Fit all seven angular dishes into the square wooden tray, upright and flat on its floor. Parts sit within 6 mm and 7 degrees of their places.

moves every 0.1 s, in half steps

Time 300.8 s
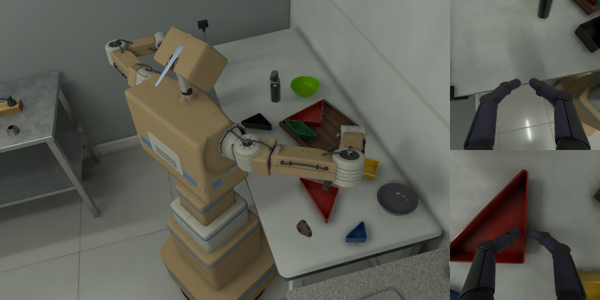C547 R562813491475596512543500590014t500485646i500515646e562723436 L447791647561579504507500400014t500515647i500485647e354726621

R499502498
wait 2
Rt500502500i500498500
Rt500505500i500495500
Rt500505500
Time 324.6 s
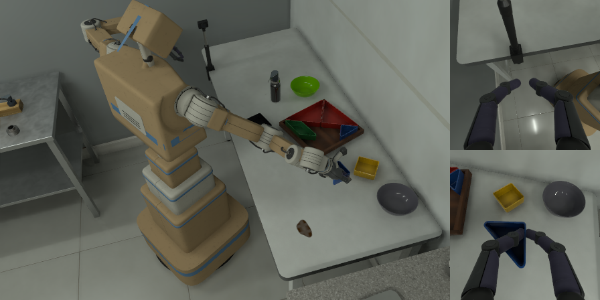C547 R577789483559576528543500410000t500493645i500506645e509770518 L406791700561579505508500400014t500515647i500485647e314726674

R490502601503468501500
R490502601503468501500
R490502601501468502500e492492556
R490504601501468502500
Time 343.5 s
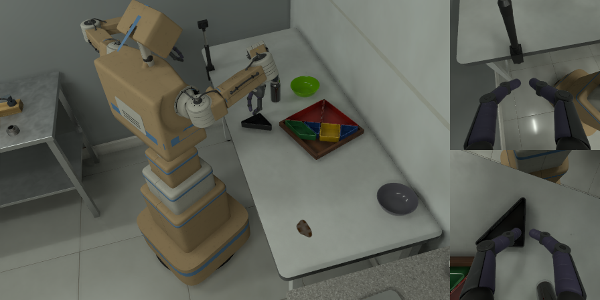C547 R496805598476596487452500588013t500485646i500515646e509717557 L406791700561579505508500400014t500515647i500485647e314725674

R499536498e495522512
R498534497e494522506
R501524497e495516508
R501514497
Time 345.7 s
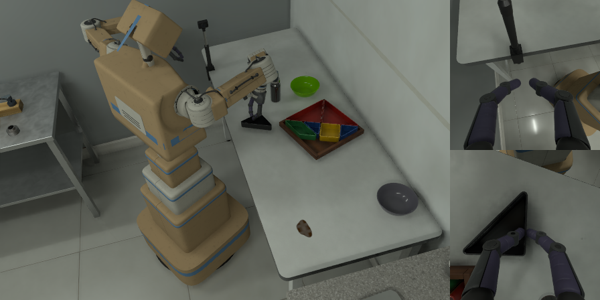C547 R496814598476596487452500588000t500492647i500509647e509721558 L406791700561579505508500400014t500515647i500485647e314725674

Rt500520488i500472483
R500494496t500527483i500463474
R500476496t500525484
R501456495500498500500t500525484
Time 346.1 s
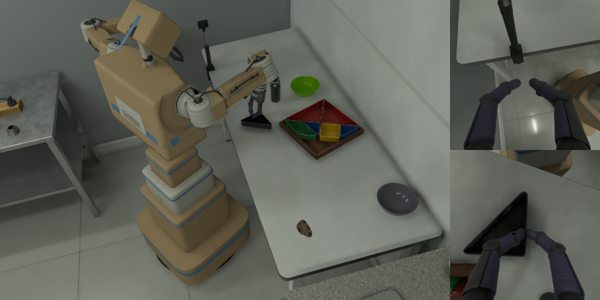C547 R496811598476596487452500588000t500494645i500507646e509720558 L406791700561579505508500400014t500515647i500485647e314725674

R507438491500490500500
R514426485500478500500e488438500
R527434475500464500500e481436504
R536448467497454499500e481448504
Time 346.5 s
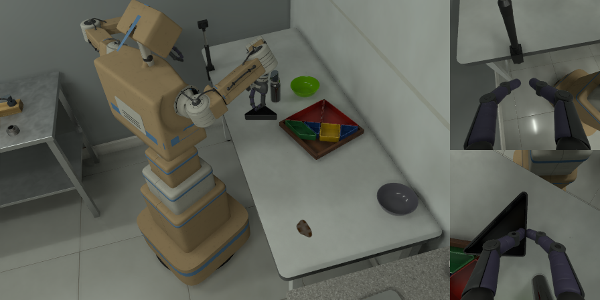C547 R501797594479596482435500576000t500494645i500507646e509708556 L406791700562579505508500400014t500515647i500485647e313725674

R539464463497450499500
R539474463497448499500
R539480463499448498500
R539486463499446498500
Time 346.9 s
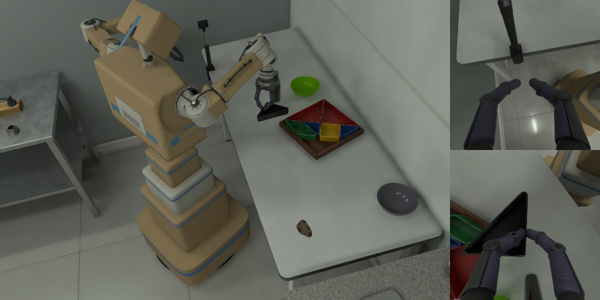C547 R510792586488596475410501545000t500494645i500507646e507700555 L406791700561579505508500400014t500515647i500485647e314726674

R539490463499448498500
R540490465499448498500
R540492462499446498500
R540494462499448498500
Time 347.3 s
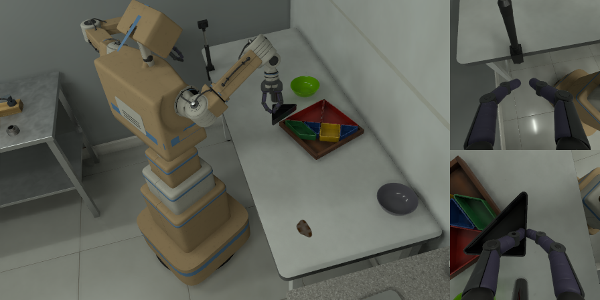C547 R519791579500596472400502506000t500494645i500507646e507696552 L406791700562579505508500400014t500515647i500485647e314726674

R539496463499448498500e510490478
R537498464501448497500e518498471
R539498463501448497500e519496465
R540498462499446498500e521500462
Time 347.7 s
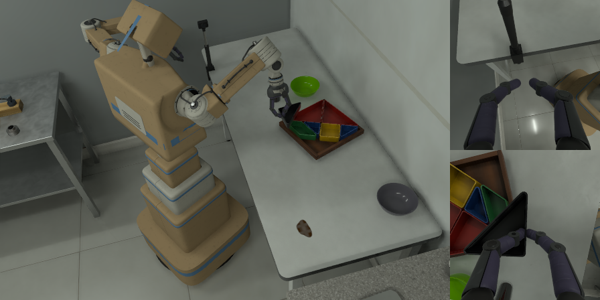C547 R528791571512596475406503467000t500494645i500507646e510694544 L406791700562579505508500400014t500515647i500485647e313726674

R540498462499448498500e524504458
R540502462500448500500
R539502463502446499500e522504447
R539502460501448497500e524510442
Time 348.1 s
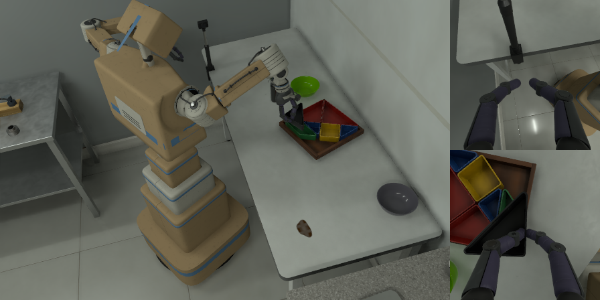C547 R537791564521596482427503432000t500494645i500507646e515694533 L406791700561579505508500400014t500515647i500485647e314725674

R540502462501448497500e523514437
R540502462502448499500e521518434
R540504462502446499500e520524428
R540504462502448499500e518532424
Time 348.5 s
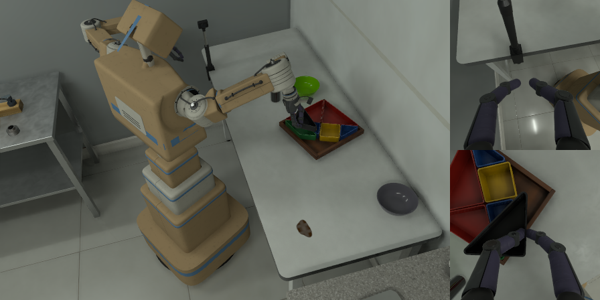C547 R547793556527596492459504409000t500494645i500507646e520698518 L406791700562579505508500400014t500515647i500485647e313726674

R539506460502448499500e514538422
R540506462502446499500e508538423
R540508462502446499500e503542424
R542508461502446499500e499540431
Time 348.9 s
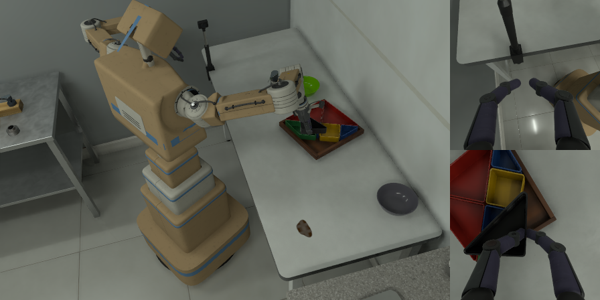C547 R556795548527596504497505400000t500494645i500507646e522706500 L406791700561579505508500400014t500515647i500485647e314726674

R540508462502448499500e495536440
R540508462502448499500e493542446
R540510465502450499500e493538457
R534510468502454499500
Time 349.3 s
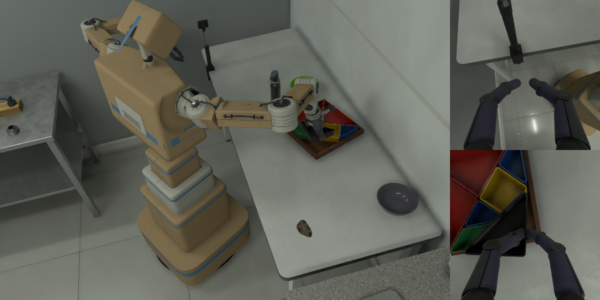C547 R565798541523596515534506406000t500494645i500507646e521714488 L406791700561579505508500400014t500515647i500485647e314726674

R529508474502462499500
R521508481500472500500
R510504489499482498500
hold
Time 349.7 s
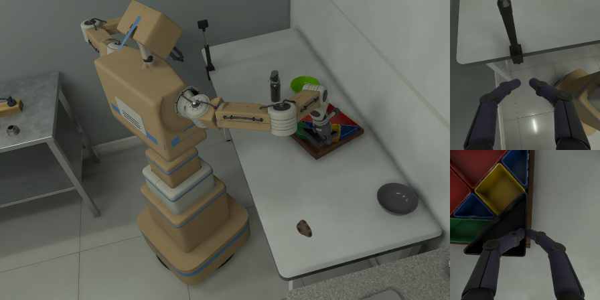C547 R569799538521596519551506414000t500494645i500507646e520716486 L406791700561579505508500400014t500515647i500485647e314726674

hold
R499496498
hold
R497498499
R497504502496500500500
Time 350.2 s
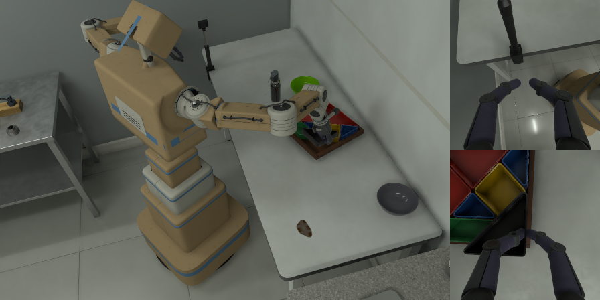C547 R569800538521596519551506414000t500494645i500507646e520716485 L406791700561579505508500400014t500515647i500485647e314726674

R498512504493500500500
R499522503493502500500
R500528500
R499530498500500500500
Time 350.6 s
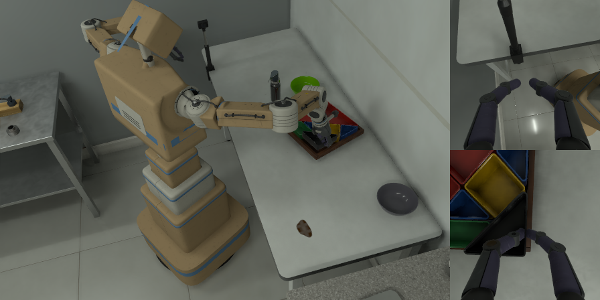C547 R569805538521597514550502414000t500494645i500507646e521717489 L406791700561579505508500400014t500515647i500485647e314726674

R499530498
R497524499
R497518499
R497508499
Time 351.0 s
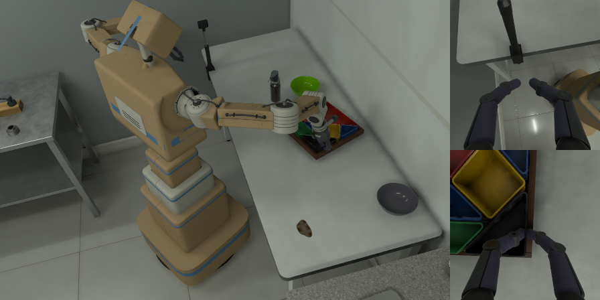C547 R569811538521597514550502414000t500494645i500507646e522720490 L406791700561579505508500400014t500515647i500485647e314726674

hold
R499500498
hold
Rt500519489i500471482
Rt500507497i500489495
Rt500499500i500501500
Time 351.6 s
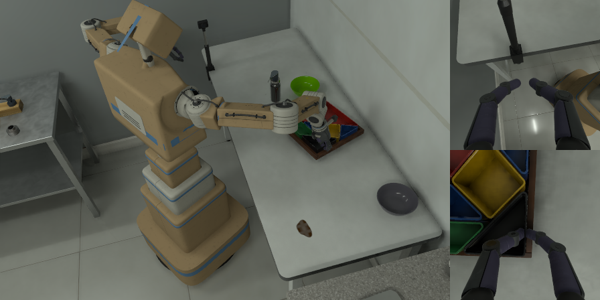C547 R569811538521597515550502414000t500493646i500507646e522720490 L406791700561579505508500400014t500515647i500485647e314726674

Rt500497500i500503500
Rt500496499i500505500
Rt500494500i500508501
Rt500494500i500509502
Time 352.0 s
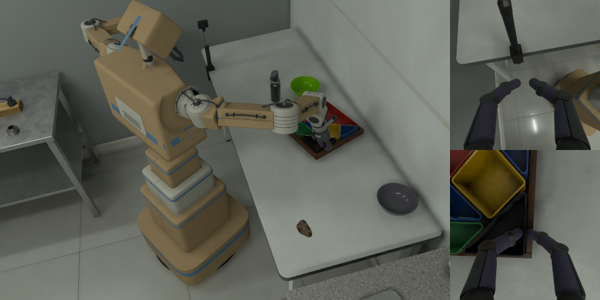C547 R569811538521597515550502414007t500487646i500510645e522720490 L406791700561579505508500400014t500515647i500485647e314726674

Rt500496500i500510502
Rt500499500i500509502
Ri500508502
Ri500507502
Ri500507503
hold
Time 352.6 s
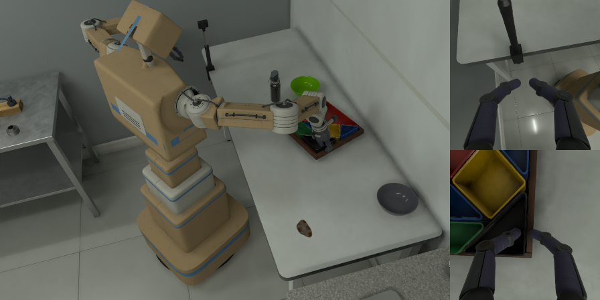C547 R569811539521597515550502414015t500485646i500516646e522720490 L406791700561579505508500400014t500515647i500485647e314726674

R498498497
R498484497i500506503
R498466497
R495446499i500498500
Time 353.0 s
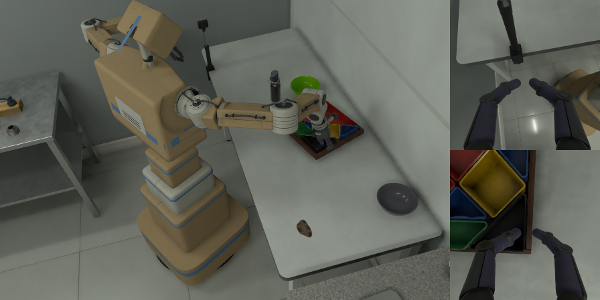C547 R569807538521597515550502414020t500485646i500521648e521718489 L406791700561579505508500400014t500515647i500485647e314726674

R488432495i500494498
R474424492
R462422490
R451432487
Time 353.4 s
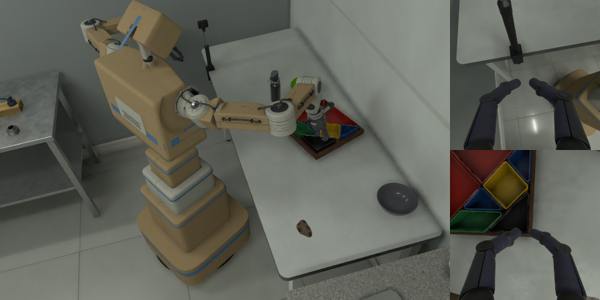C547 R562790537522596515550502414014t500485646i500516647e519714483 L406791700561579505508500400014t500515647i500485647e314726674

R443444487i500499500
R448464487e488490479
R455480487e490494483
R473492493
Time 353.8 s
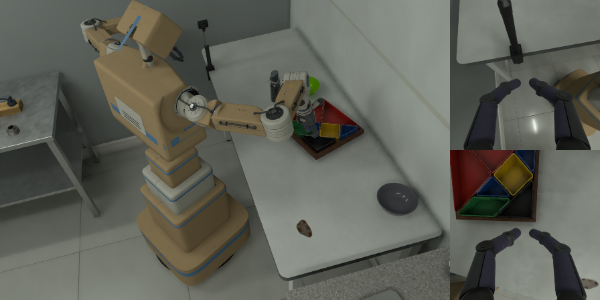C547 R552783534522596515550502414014t500485646i500515647e515713477 L406791700561579505508500400014t500515647i500485647e314726674

hold
R497498499
hold
hold
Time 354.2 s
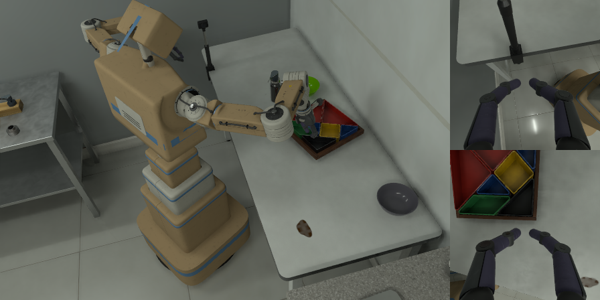C547 R552784534521597515550502414014t500485646i500515647e515713477 L406791700561579505508500400014t500515647i500485647e314726674

hold
hold
hold
hold
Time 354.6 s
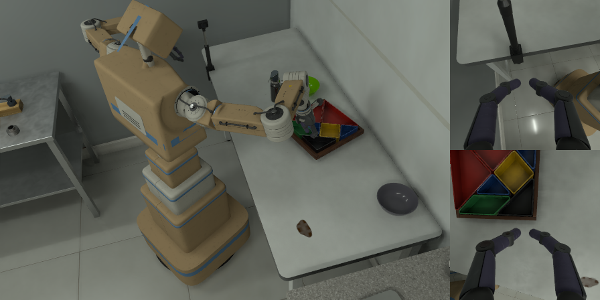C547 R552783534521597515550502414014t500485646i500515647e515713477 L406791700561579505508500400014t500515647i500485647e314726674

hold
hold
hold
hold
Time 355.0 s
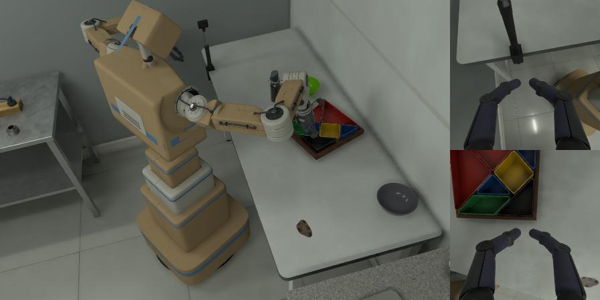C547 R552784534521597515550502414014t500485646i500515647e515713477 L406791700561579505508500400014t500515647i500485647e314726674

done
